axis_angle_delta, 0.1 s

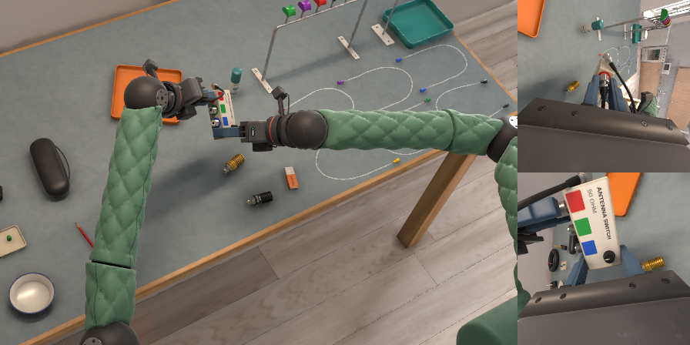R 858 -59 948, 69 46 -56, 7 -82 -57, 55. L 922 -37 1014, 7 -81 -58, -36 -56 75, 17. Camera 75 701 2396, 37 -43 -82, -58 -80 16

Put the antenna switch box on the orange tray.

right position: 0.0 0.0 0.2; rotation: 0.56 -0.72 -0.42 0.7; gripper: 4.5
left position: 0.0 0.1 -0.1; rotation: -0.01 0.79 0.61 3.0; gripper: 1.1
